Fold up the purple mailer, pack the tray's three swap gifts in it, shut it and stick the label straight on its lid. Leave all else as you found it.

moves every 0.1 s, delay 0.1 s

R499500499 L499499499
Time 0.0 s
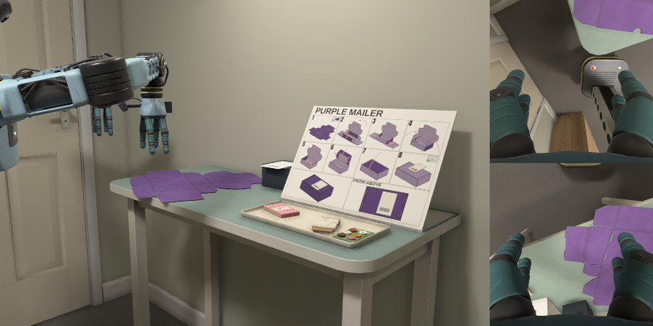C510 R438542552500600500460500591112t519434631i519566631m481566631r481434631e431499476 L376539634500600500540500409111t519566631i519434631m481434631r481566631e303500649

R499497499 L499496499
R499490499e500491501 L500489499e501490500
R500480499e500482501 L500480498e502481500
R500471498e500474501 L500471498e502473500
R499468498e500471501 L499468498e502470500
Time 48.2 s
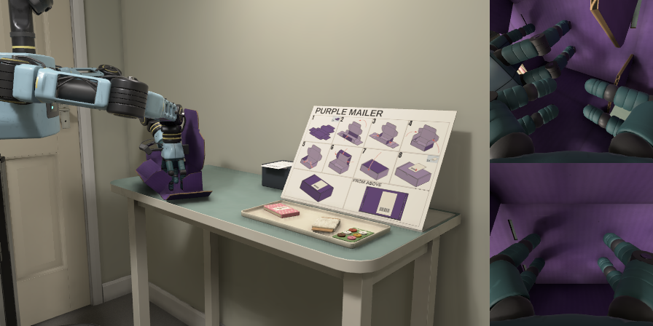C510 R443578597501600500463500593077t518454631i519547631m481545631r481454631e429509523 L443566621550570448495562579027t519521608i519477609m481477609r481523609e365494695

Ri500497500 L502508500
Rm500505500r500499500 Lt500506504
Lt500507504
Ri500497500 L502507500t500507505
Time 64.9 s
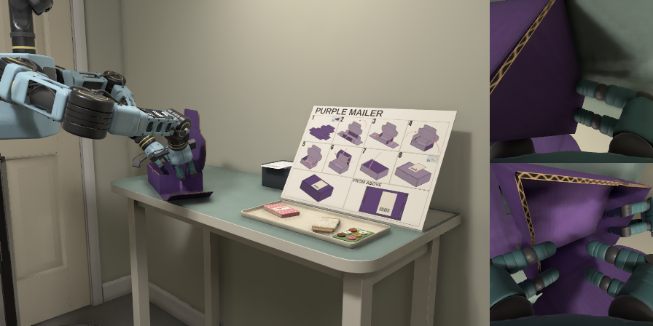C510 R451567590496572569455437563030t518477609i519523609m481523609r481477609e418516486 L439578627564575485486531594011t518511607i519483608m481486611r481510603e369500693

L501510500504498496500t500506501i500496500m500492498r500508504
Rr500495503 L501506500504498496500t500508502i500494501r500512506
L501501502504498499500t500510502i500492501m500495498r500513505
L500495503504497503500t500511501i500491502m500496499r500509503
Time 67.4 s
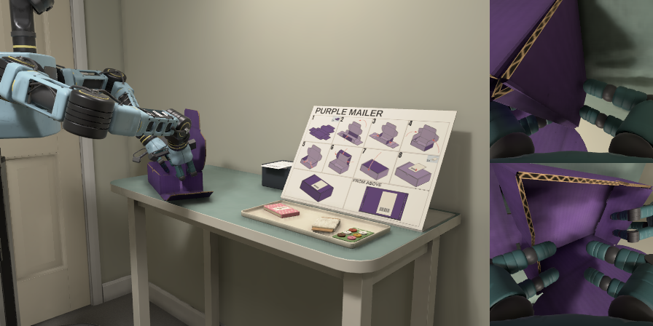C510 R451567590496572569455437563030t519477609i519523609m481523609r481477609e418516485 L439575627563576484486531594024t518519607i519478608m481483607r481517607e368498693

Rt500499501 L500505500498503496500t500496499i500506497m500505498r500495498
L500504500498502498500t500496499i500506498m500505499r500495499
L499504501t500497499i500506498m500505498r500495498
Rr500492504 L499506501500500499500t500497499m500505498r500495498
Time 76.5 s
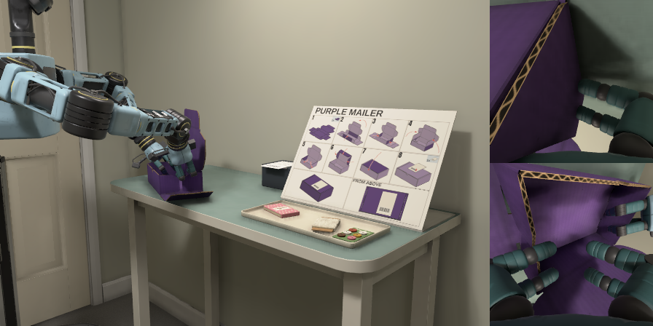C510 R451566590496572569455437563030t518477609i519523609m481523609r481477609e418516486 L439579627563577492481525595012t518514608i519485607m481488608r481513607e372501691

hold
hold
Rt501498501 L502507502r500499500
Rt501497501 L502506502500503495500r500499500
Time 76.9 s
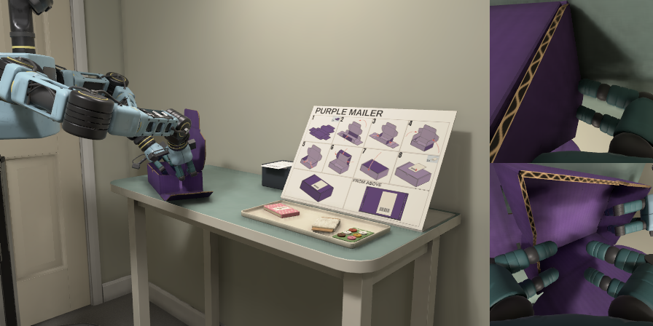C510 R451566590496572569455437563029t518478610i519523609m481523609r481477609e418516486 L439579627563577494480524595012t518514608i519485607m481488607r481513607e372502690

L502503501498504495500t500501500i500499500m500499500r500501500
Rt500497501 L502501501
Rr500495503 L501497502498503498500t500503500i500497500m500496500r500503500e496495503
L500493502499501503500t500501500i500498500m500499500r500501500
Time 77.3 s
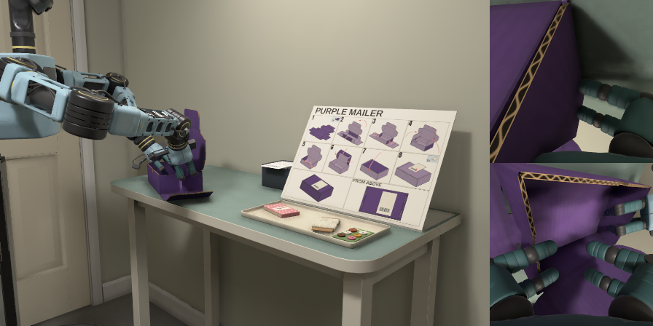C510 R451566590495572569455437563029t520478609i519523609m481523609r481477609e418516486 L439579627564577493481525595014t518515608i519484607m481487607r481514607e372502691

Rt499497500 L499489502498499509500t500508500i500492501m500491501r500508501
L496486500497499515500t500508501i500491502m500491502r500509502
L495485499495499520500i500491502m500491502r500508502
L496485498493500521500i500493502m500495501r500504501
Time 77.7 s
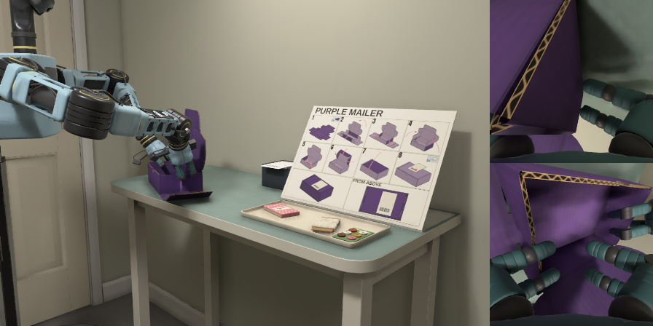C510 R451567590496572569455437563031t519476609i519523609m481523609r481478609e418516485 L439577628558581492478525594027t518521608i519477608m481481608r481520608e372497690

Rr500493504 L497488498494500516500
Rt500499501
hold
hold
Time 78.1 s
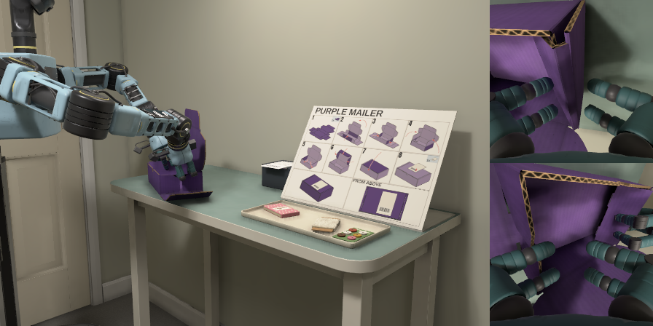C510 R451567590496572569455437563031t519476609i519523609m481523609r481478609e418516485 L437573627542590487473526593034t518524609i519474611m481476609r481524609e373491690

Rr500492504 Li500497499
Rt500500501
L501502500501500496500t500498499i500502499m500502499r500498499
L502505501502501489500t500497499i500505498m500505498r500495498
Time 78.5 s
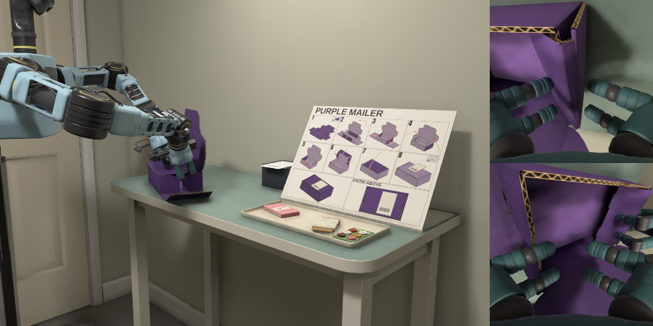C510 R451567590496572569455437563031t519476609i519523609m481523609r481478609e418516485 L437573627541590486473526593034t518524609i519474610m481476609r481524609e373491690

L503507501502503481500t500497499
Rr500492504 L503508501501504477500
L503509501498506477500t500497499i500504498m500503499r500497499
L503508500496507480500t500497499i500504498m500504499r500497499
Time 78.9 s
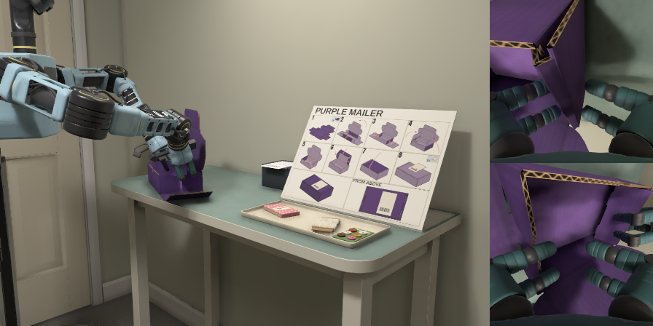C510 R451567590496572569455437563030t519477609i519523609m481523609r481478609e418516485 L438574627554583487479528594028t518521608i519477609m481480607r481520607e371495691

Rr500491504 L502507500496506486500t500496499i500505498m500504499r500496499
L501506500497504491500t500497499i500505498m500504499r500496499
L500505500t500496499i500505498m500504499r500495499
L500504500498502498500t500496499i500505498m500505499r500495499
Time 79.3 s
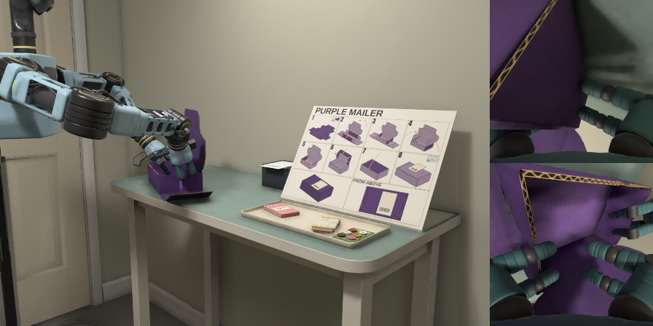C510 R451567590496572569455437563030t519477609i519523609m481523609r481477609e418516485 L439576627567572481490534594021t518517607i519480607m481484606r481516606e366501694

Lt500496499i500506498m500505499r500495499
L499503500500501500500t500496499i500506498m500505498r500495498
L499504500501499500500i500505498r500494498
L500504500502499500500i500504498m500505497r500494497
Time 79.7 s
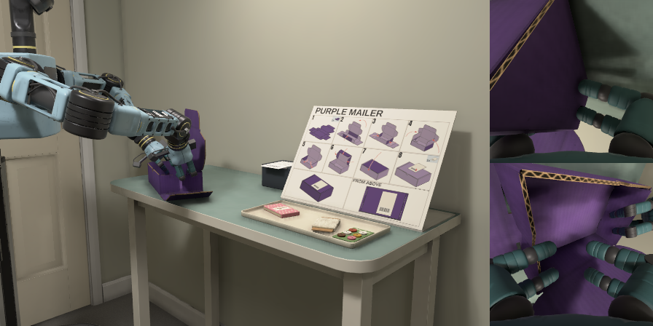C510 R451567590496572569455437563030t519477609i519523609m481523609r481477609e418516485 L439576627567571479492535593013t518514606i519484606m481488606r481514606e365502695

Lt500497498r500494497
Li500503498m500506496r500493496
Lt500497498
Lt500496498i500503499m500506496r500493496
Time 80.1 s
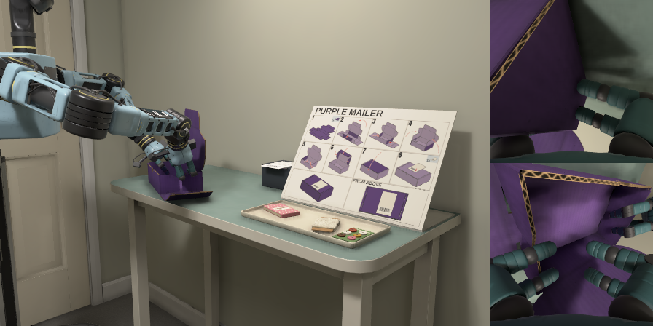C510 R451567590496572569455437563030t519477609i519523609m481523609r481477609e418516485 L439577627567572482490533594009t518513606i519487605m481489606r481512606e366502694

Li500503499m500506495r500492495
Lm500507495
Lt500497498m500506496r500493496
L499503500t500499500i500501500m500502499r500498499
L499502500498502498500t500499500i500500499m500501500r500499500
L499502500497502498500t500499500i500500499m500501500r500499500
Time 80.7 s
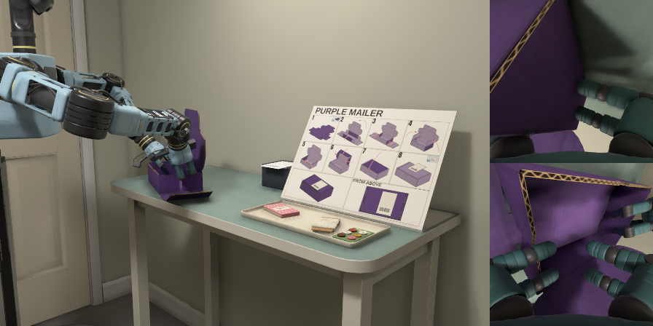C510 R451567590496572569455437563030t519477609i519523609m481523609r481477609e418516485 L439577627567572482490533594009t518513606i519488605m481489606r481512606e367502694

L499502500497503498500t500499500m500501500
Lm500501499
Li500501500r500499500
Lt500499499i500502499r500499499
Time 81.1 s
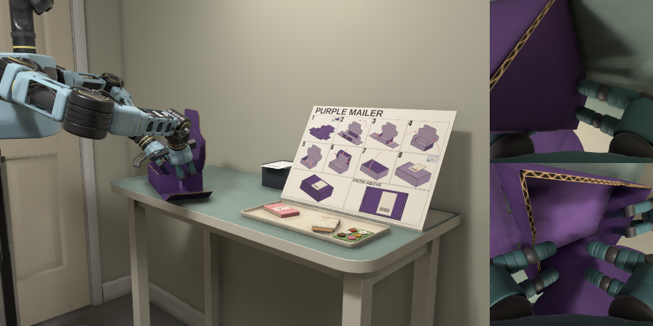C510 R451567590496572569455437563030t519477609i519523609m481523609r481477609e418516485 L439577627567572479491535593011t518513607i519486605m481488607r481513606e365502695

L500503501499501498500
Rt500498500 Li500503499m500502498
Lr500498499
Lt500498499m500503498
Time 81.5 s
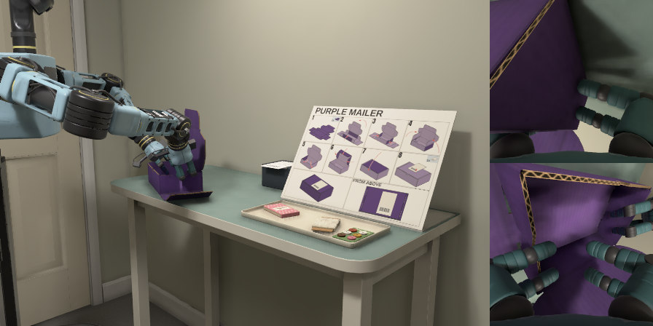C510 R451567590496572569455437563030t519477609i519523609m481523609r481477609e418516485 L439577627567571479492535593011t518513606i519486605m481488607r481513606e365502695

Li500503498
Rt500499501 Lm500503498
Rr500492505 L500504501i500503498
L500506501t500497498i500503498r500497499
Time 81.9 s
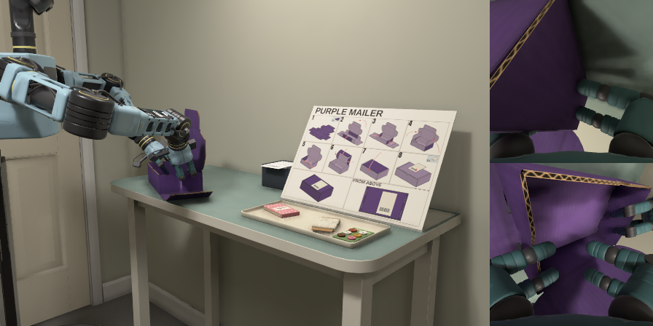C510 R451567590496572569455437563031t518476609i519523609m481523609r481477609e418516485 L439577627567571479492535593010t518513606i519487605m481488606r481513606e365502695

L500508501500500499500m500503497
Rt500500501 L499510501501500499500i500503498
Rr500492504 L499511501
L500512501501500498500m500504497
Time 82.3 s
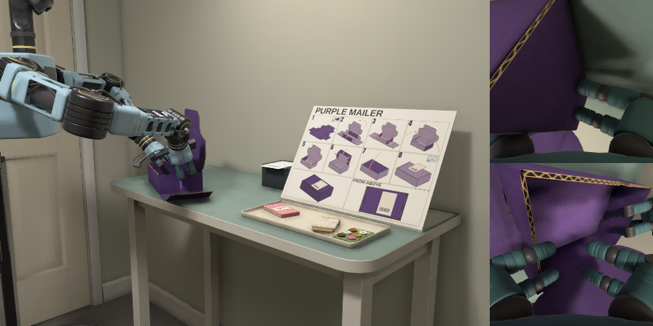C510 R451566590496572569455437563031t518476609i519523609m481523609r481477610e418516486 L439577627567572480491535593009t518513606i519487605m481488606r481512605e366502695

hold
L500511501r500497500
L500511501500501497500t500497499
hold
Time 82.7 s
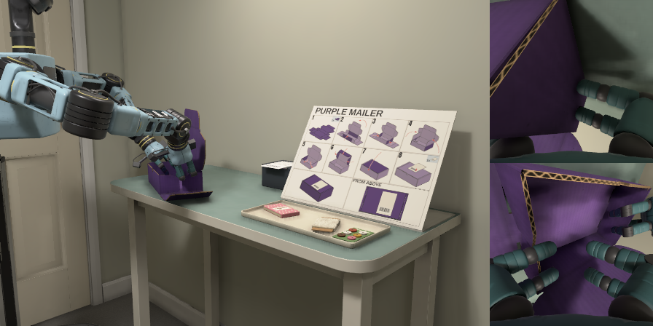C510 R451566590496572569455437563030t518477609i519523609m481523609r481477610e418516486 L439577627566573481489534593009t518513606i519487605m481488606r481512605e366502694

Rr500492503
hold
Li500503498m500505497
Rr500493503 L500511501501501496500e500509499
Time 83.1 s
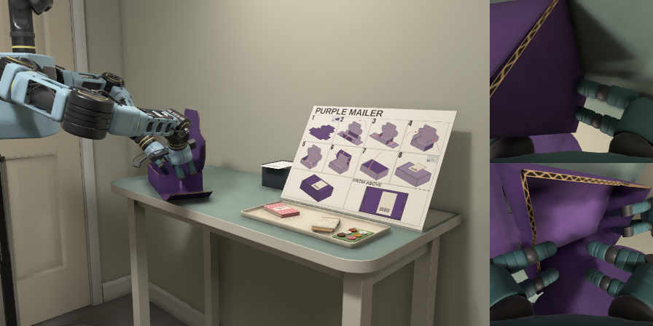C510 R451566590496572569455437563030t518477609i519523609m481523609r481476609e418516486 L439577627565574481489534593009t518512606i519487605m481488606r481512605e367502694

L500512501502500496500e502509498
Rt501498500 L500512501502499497500
L500513501502499497500i500504499
L501513501503499497500
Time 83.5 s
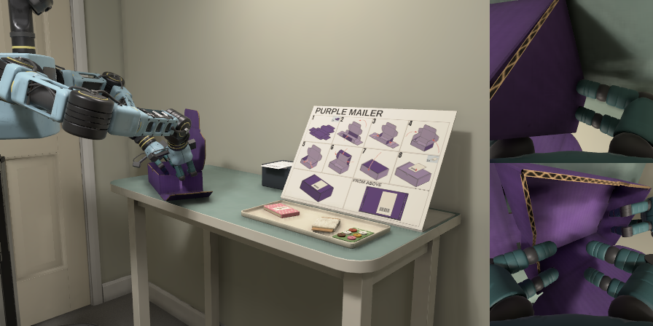C510 R451566590496572569455437563030t519477609i519523609m481523609r481476609e418516486 L439578627565574482488533594008t518512606i519488605m481489606r481512605e367501694

L501513501504498497500
L501513501504498497500i500503498m500506497r500497500
Rt499498501r500494503 L501513501504498497500
hold
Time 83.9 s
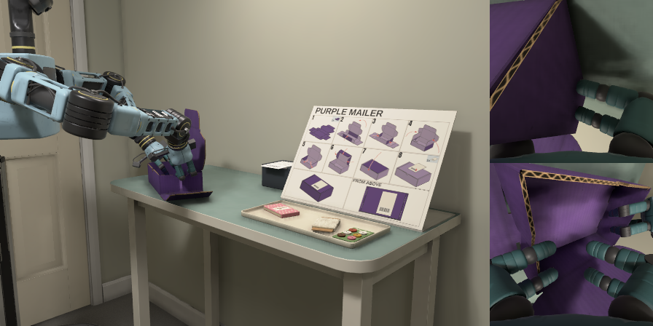C510 R451566590496572569455437563030t520477608i519523609m481523609r481476609e418516486 L439578627564575485486530594007t518512606i519488605m481489606r481512605e369501693

Rr500495503 L501513501503499496500
Rt500499501
Lt500499499
Li500502498
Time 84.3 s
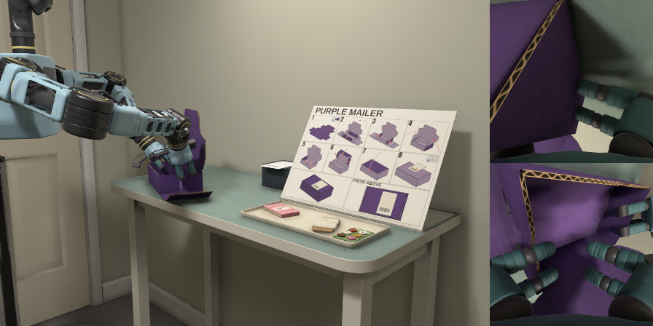C510 R451566590496572569455437563031t519476609i519523609m481523609r481476609e418516486 L439578627564576487485529595007t518512606i519488605m481489606r481512605e370501692

hold
Rr500495503 L501512501501500496500
Rt500499502
Li500501499
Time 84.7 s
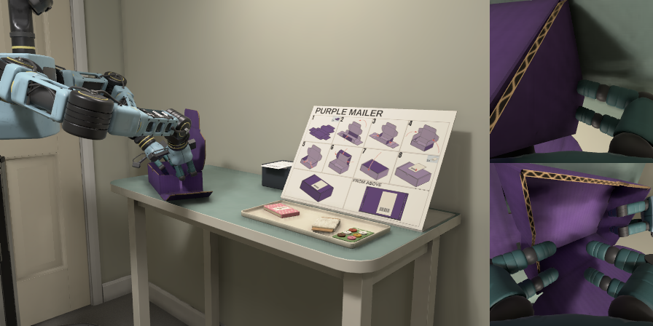C510 R451566590496572569455437563030t519477609i519523609m481523609r481476609e418516486 L439578627564576489484528595007t518512606i519489604m481490606r481512606e370501692

Rr500496503 Lt500502500i500498499m500502498r500501501
Li500497499m500501498
Lt500502500r500501501
Lt500501499i500497500m500500498r500501500
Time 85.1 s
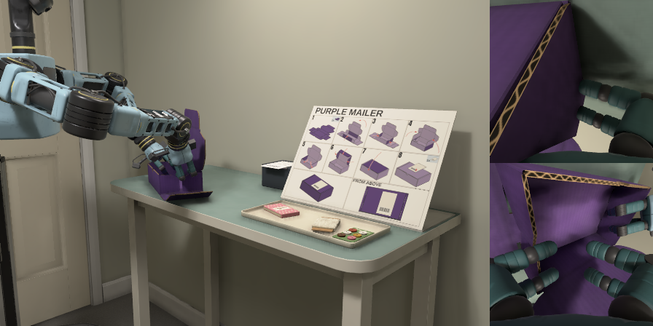C510 R451566590495572569455437563029t519478609i519523609m481523609r481477609e418516486 L439579627564576490483527595011t518515606i519487603m481490605r481514606e371502692

Lt500501499m500498499
Rt499497501 L500507503i500497501m500498500r500501500
L500505503m500498501
L500502503m500498502
Rt500498500r500494503 L500499503i500498501
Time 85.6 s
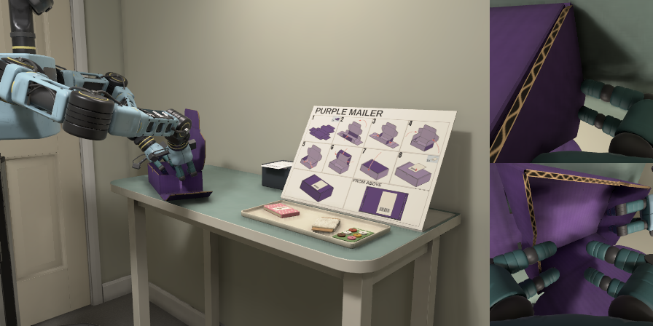C510 R451567590495572569455437563030t518477610i519523609m481523609r481478609e418516486 L439579627564576490483527595016t518517607i519485604m481488604r481515606e371502691

L500496503i500498501
L500493503i500499501
L500491502t500499499
Rr500493503 L500492502i500501501
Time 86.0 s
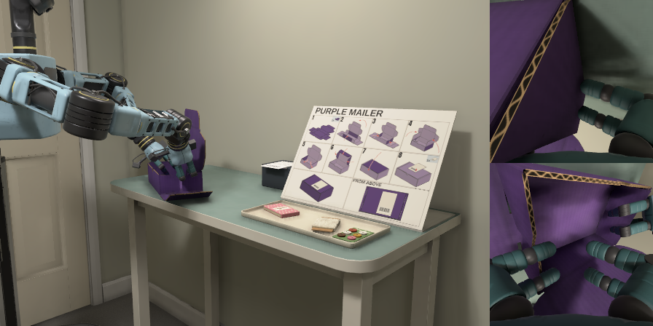C510 R451567590496572569455437563031t518477609i519523609m481523609r481478609e418516485 L439577627566575490484527595018t518517607i519482605m481486606r481515606e370501692

L500494501
Li500502500
Rr500492503 Li500503499m500500499
Li500503498
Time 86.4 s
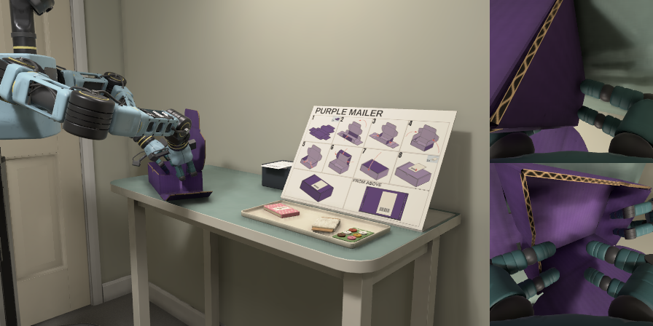C510 R451567590496572569455437563031t518476609i519523609m481523609r481478609e418516485 L439576628567574489485528595018t518516607i519482607m481486606r481515606e369501693

Rr500492504 Li500503498
Rt501499501 Li500503498
Li500504497
hold
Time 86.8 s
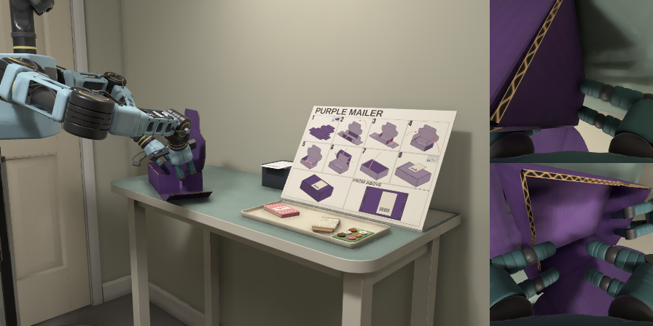C510 R451567590496572569455437563031t519477609i519523609m481523609r481477609e418516485 L439576627567574489485528595017t518516607i519483606m481486606r481515606e369501693

Rt500499502
Li500503497
hold
hold
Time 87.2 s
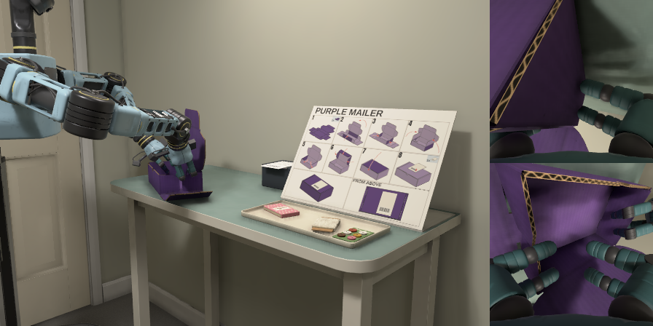C510 R451567590496572569455437563030t519477610i519523609m481523609r481477609e418516485 L439576627567574489485528595015t518516607i519485605m481486605r481515606e369501693

hold
L499501500498502500500t500498502i500498503m500501503r500498503
Rt500498500 L499503499497503499500t500497502i500496504
L500504499495504498500m500502503r500498503
L500504499495504498500t500496501m500503502r500501501
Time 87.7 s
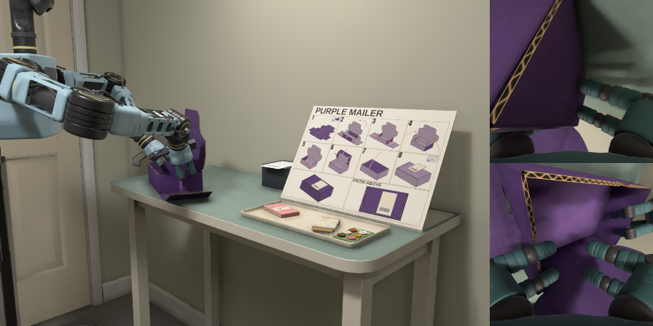C510 R451567590496572569455437563030t519477610i519523609m481523609r481477609e418516485 L439576627567573487486529595015t518515608i519483607m481486607r481514608e368501693

L500504499t500499499i500504499m500503499r500497498
Rr500492505 L500504499497502499500t500498498i500507497m500505496r500495497
L501505500t500500499i500502499m500502498r500498499
L500506500t500501501i500498501m500499500r500501501
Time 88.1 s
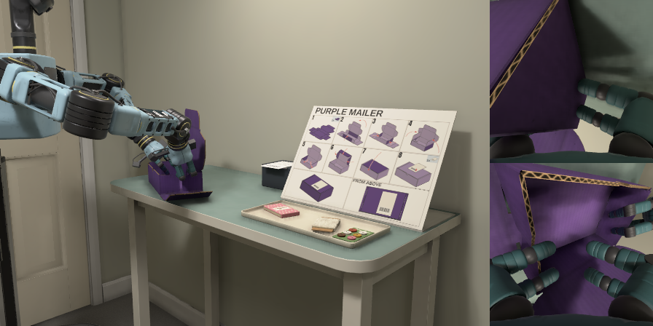C510 R451567590496572569455437563031t519476609i519523609m481523609r481477609e418516485 L439577627567572482490533594014t518513608i519483608m481487609r481513608e366502694

L500507500500501499500
Rr500492504 L500508501501500499500t500501501i500497501m500498500r500502501
Rt499499501 L500509501t500502500i500497500m500498500r500502501
L500509502501500499500t500504500i500496500m500497500r500504501
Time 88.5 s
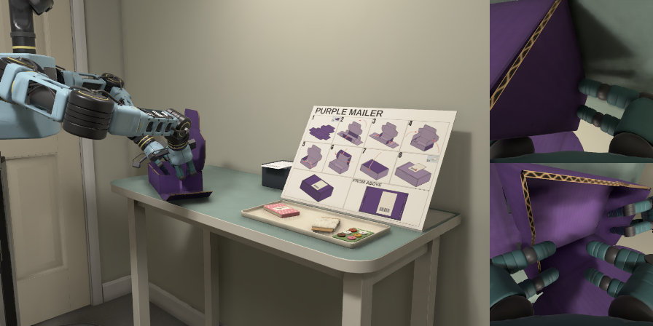C510 R451566590496572569455437563031t519476609i519523609m481523609r481477610e418516486 L439577627567572481490534594017t518515608i519481609m481486609r481515608e366502694

Rt499500501 L500510503501500499500i500496500m500497500
L500510504502500498500r500503500
L500511503i500498499r500501500
L501512503
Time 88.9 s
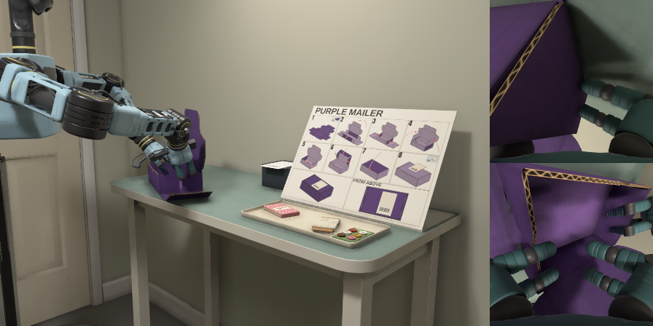C510 R451566590496572569455437563030t518477609i519523609m481523609r481477610e418516486 L439578627565574481489533594025t518518608i519477609m481483609r481518609e366502694

Rt501499500 L501512503t500499500
Rr500492503 L501512503i500501499
Lm500501500
Rt500498500r500493503 L502512503502500495500
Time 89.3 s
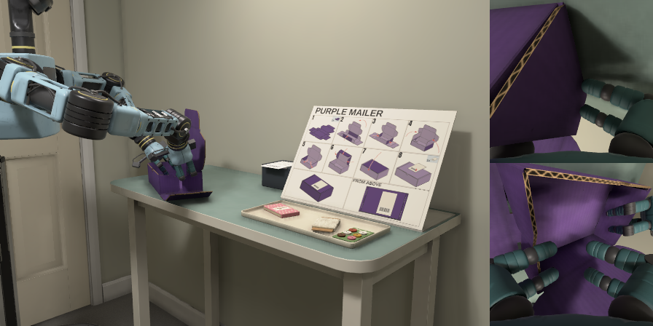C510 R451566590496572569455437563029t518478609i519523609m481523609r481476609e418516486 L439578627564575482488533594025t518518608i519476608m481482609r481518609e367502694

Rt500498501 Li500501500
hold
Li500502500m500501499
hold
Rr500494503
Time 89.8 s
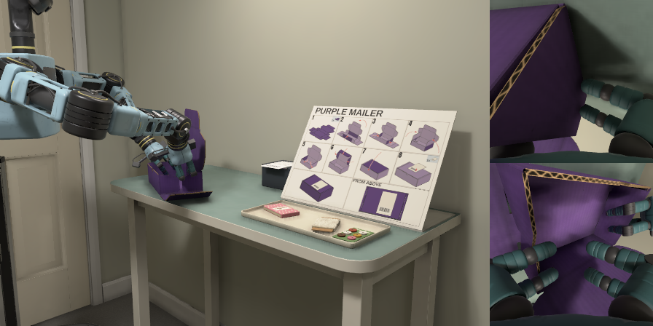C510 R451566590496572569455437563030t518477609i519523609m481523609r481476609e418516486 L438578627563575481488533593024t518517608i519477608m481483609r481518609e367502694

hold
L502509503t500499500i500502500m500502499r500498499
L502506502502500495500t500498499i500504499m500504498r500496498
L503503501501500497500r500496498
L503500501499501498500e499499501
